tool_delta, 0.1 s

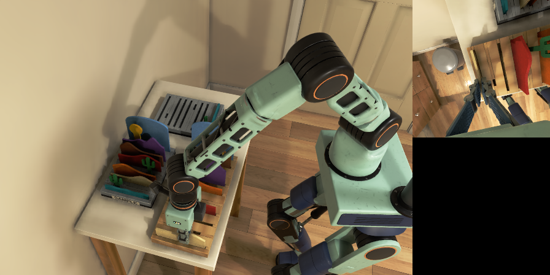R -51 958 482, -1 100 -1, 28 1 96, 5. Base. Camera 1823, 0 76 65, 100 0 0

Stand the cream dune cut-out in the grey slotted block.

R500500485500500500495
